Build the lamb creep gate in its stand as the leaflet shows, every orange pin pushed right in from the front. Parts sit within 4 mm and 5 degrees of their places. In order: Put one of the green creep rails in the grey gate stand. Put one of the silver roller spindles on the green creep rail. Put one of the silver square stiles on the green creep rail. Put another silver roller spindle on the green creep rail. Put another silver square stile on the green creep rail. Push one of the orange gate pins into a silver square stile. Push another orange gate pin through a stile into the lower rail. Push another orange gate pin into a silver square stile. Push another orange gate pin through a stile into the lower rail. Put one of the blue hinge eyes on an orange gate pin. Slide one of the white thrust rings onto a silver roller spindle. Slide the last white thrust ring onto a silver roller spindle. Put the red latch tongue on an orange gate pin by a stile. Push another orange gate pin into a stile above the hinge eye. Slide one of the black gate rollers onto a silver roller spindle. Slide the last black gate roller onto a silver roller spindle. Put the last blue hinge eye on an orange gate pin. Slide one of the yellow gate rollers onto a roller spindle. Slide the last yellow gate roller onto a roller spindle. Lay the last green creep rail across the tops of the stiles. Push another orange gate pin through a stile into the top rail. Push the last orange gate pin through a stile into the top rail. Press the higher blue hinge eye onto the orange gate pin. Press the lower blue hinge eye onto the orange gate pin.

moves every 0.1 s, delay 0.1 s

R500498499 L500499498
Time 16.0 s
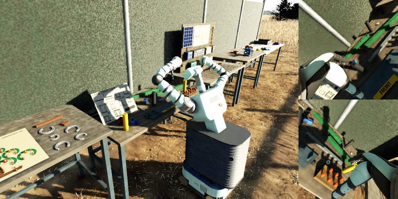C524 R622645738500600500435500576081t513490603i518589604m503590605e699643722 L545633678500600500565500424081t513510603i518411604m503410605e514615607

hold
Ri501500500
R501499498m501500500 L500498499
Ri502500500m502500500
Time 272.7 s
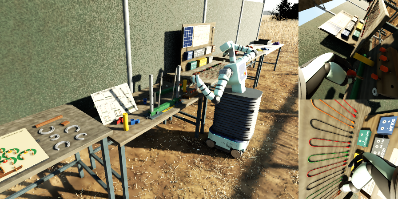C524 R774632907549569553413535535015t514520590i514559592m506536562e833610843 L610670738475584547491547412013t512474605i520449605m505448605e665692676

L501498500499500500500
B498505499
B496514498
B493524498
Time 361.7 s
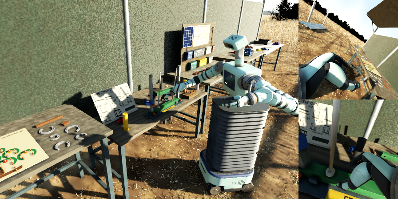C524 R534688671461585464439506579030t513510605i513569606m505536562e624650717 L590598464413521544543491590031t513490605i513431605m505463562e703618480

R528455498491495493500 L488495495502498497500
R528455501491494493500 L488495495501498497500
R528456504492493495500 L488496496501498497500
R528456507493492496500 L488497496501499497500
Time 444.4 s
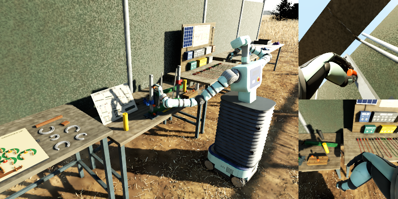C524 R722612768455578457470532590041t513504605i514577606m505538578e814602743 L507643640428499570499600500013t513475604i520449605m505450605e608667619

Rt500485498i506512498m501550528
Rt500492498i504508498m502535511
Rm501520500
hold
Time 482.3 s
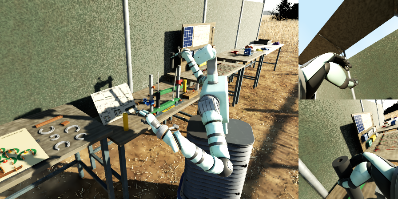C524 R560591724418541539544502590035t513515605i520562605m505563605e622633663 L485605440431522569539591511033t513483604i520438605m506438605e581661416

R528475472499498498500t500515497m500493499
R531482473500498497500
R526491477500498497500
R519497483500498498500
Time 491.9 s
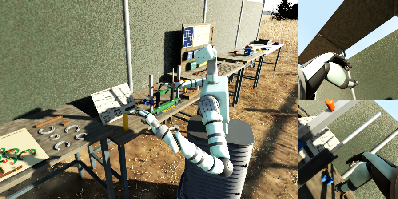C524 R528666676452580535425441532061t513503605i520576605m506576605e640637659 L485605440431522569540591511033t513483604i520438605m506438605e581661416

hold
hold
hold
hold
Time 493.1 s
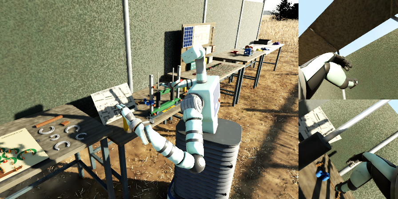C524 R525668692459581543428443539061t513503605i520576605m506576605e633636659 L449605465442522578541591505033t513483604i520438605m506438605e534661430

R501499500 B558510449
B553509453
B545508460
B535507469
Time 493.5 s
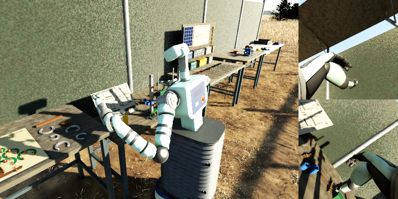C524 R526668709466581548434443550061t513503605i520576605m506576605e628636660 L416606496454522586541591499033t513483604i520438605m506438605e498661447

B524505479
B511503490
hold
hold
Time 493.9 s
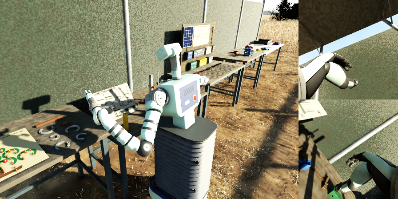C524 R527668715469581550437443553061t513503605i520576605m506576605e627636660 L406605509459522589541591496033t513483604i520438605m506438605e488662453

hold
hold
hold
hold
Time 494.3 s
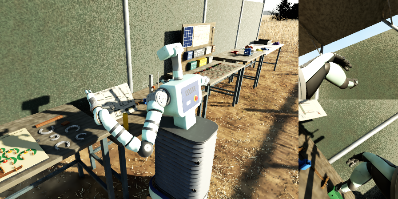C524 R527668715469581550437443553061t513503605i520576605m506576605e627637660 L407605508459522589541591497033t513483604i520438605m506438605e488661453

hold
hold
hold
R493505500502498497500t500501500i500499500m500498500
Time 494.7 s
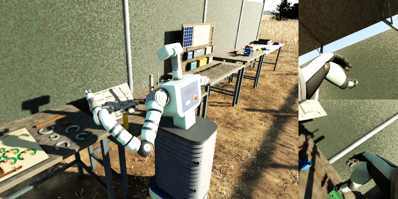C524 R528668715469581550437443553061t513503605i520576605m506576605e627636660 L407605508459522589541591497033t513483604i520438605m506438605e488661453

R484511501504495494500i499500500m500499500
R477517502505492491500t500505500i500498500m500497500
R472522502506491489500t500501500
R471523502507490488500t500502500i500499500
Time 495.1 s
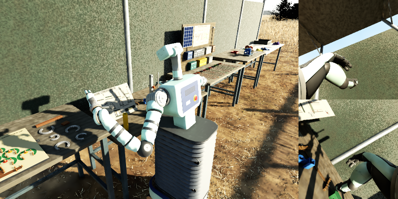C524 R519675716473581552427448544057t513505605i520574605m506574605e617640665 L406605508459522589541591497033t513483604i520438605m506438605e488661453

R471523502508490487500t500508500i500496500m500496500
R472522502508491487500t500501500i500499500m500499500
R472520502507491487500t500507500i500496500m500496500
R473519502507491486500t500497500i500501500m500501500
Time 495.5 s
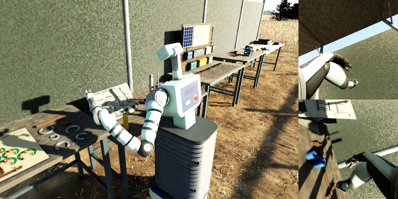C524 R506686717482579558412460527050t513509605i520572605m506571605e603643670 L407605508459522588541591497033t513483604i520438605m506438605e488661453

R475518502507492486500i500501500
R475516501507492486500i500501500
R475514499506492486500
R476512498506492486500
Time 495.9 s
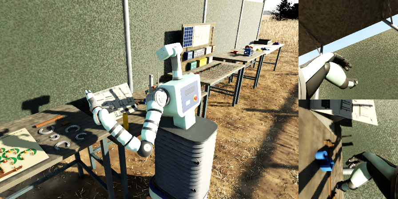C524 R495694719491576565403479511053t513507605i520572605m506572605e588643673 L406605508459522588541591497033t513483604i520438605m506438605e488661453

R477510498506493486500
R482507497505494488500
R487503497503496492500
R494500499502498496500
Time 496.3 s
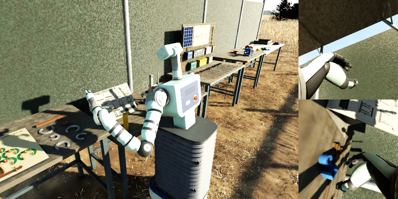C524 R485699718499571570400498500053t513506605i520572605m506572605e576641674 L406605508459522588541591497033t513483604i520438605m506438605e488661453

hold
hold
R502511503499500501500
R502523506
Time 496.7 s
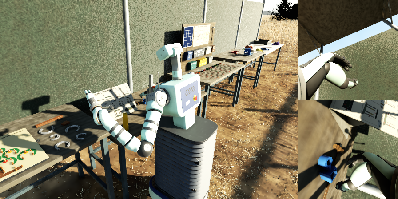C524 R484699719499571571400500499053t513506605i520572605m506572605e575643673 L407605508459522589541591497033t513483604i520438605m506438605e488661453

R502524507
R502521507
R501515505
R501509503500501500500
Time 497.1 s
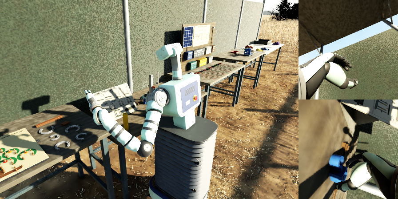C524 R485710722499571570400500499053t513506605i520572605m506572605e571648671 L406605508459522589541591497033t513483604i520438605m506438605e488661453

hold
hold
hold
R501499500
hold
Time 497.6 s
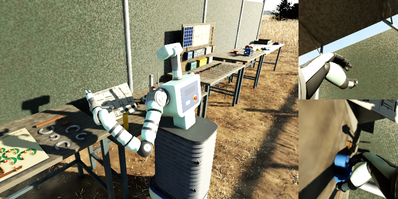C524 R485712722500571570400500500053t513506605i520572605m506572605e571649670 L406605508459522589541591497033t513483604i520438605m506438605e488661453

Rt500502500i500498500m500497500
Rt500504500i500496500m500495500
Ri500496500
Rt500504500i500495500m500495500
Rt500504500i500495500m500495500
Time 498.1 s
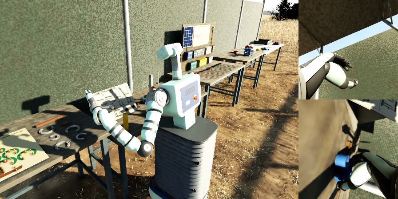C524 R485712722500571570400500500045t513510605i520568606m506567605e571649670 L406605508459522589541591497033t513483604i520438605m506438605e488661453

Rt500504500i500495500m500495500
Rt500504500i500494500m500495500
Rt500504500i500495500m500495500
Rt500505500i500494500m499500500
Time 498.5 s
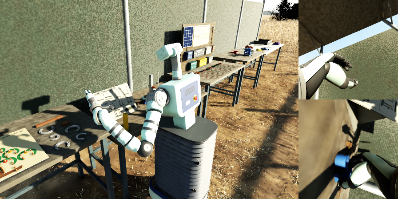C524 R485712722500571570400500500034t513515605i520561606m506561605e571649670 L406605508459522589541591497033t513483604i520438605m506438605e488661453

Rt500502500i500494500m500502500
Rt500505499i500497499m500497499
Rt501511498i499495499m500494499
Rt501517496i499494498m500492498
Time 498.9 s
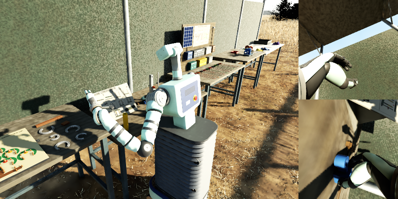C524 R485712722500571570400500500031t513515605i520559606m505560605e571649670 L406605508459522589541591497033t513483604i520438605m506438605e488661453

hold
Rt501517496i499491498m500492498
R501496499t501516497
R501492499
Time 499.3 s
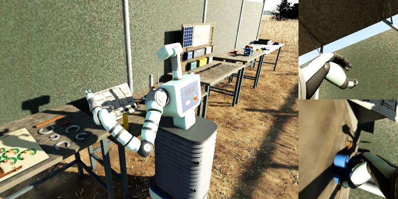C524 R485712722500571570400500500030t513517604i520559605m506559605e571648670 L406605508459522589541591497033t513483604i520438605m506438605e488661453

R501482500e502487507
R501472500
R501467499
R501468499
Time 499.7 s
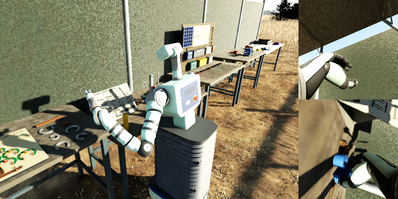C524 R485702722500571571400500500030t513516605i520559605m506559605e574641674 L406605508459522589541591497033t513483604i520438605m506438605e488661453

R501480500
hold
hold
hold
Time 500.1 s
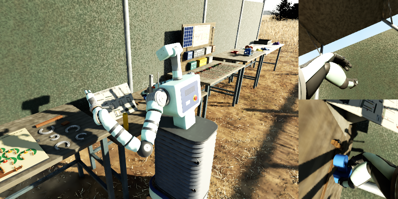C524 R485697723500571570400500500030t513516605i520559605m506559605e574639675 L406605508459522589541591497033t513483604i520438605m506438605e488661453

R498488501499502499500
R496476502497504498500
R495461500495507497500
R495449496494510496500
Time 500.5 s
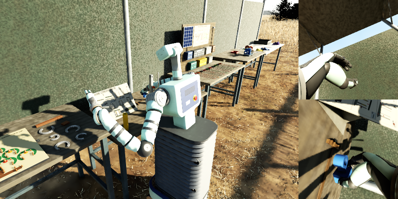C524 R483688723506574567400503506030t513516605i520559606m506559605e572633676 L406605508459522589541591497033t513483604i520438605m506438605e488661453

R498445490494511496500
R501445484494510496500e493470504
R503446480495510496500e493470503
R505447477495511496500e493472501
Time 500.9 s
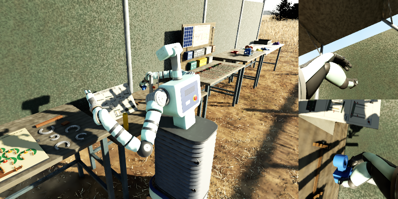C524 R483665717520579558403510521030t513516605i520559606m506559605e570620678 L406605508459522589541591497033t513483604i520438605m506438605e488662453

R507449474495510496500e493474500
R508451473495510496500e492473499
R508452471495510497500
R509453469496510497500
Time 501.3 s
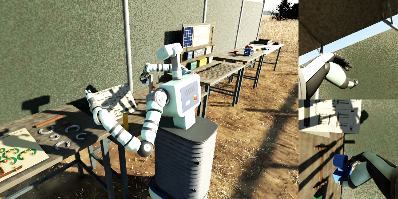C524 R486644704532581548408516534030t513516605i520559606m506559605e567608678 L406605508459522589541591497033t513483604i520438605m506438605e488662453

R510454468496509497500
R511455466496509497500
R512457465497510497500
R511458464497510497500
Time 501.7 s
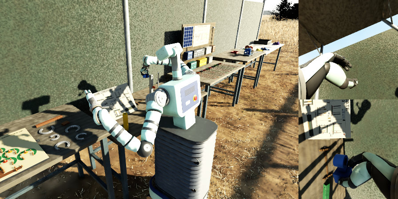C524 R491625689542582539414522546030t513516605i520559606m506559605e565594676 L406605508459522589541591497033t513483604i520438605m506438605e488662453

R511460462497509498500
R512462461498509498500
R513464459498510499500
R513466456499510500500
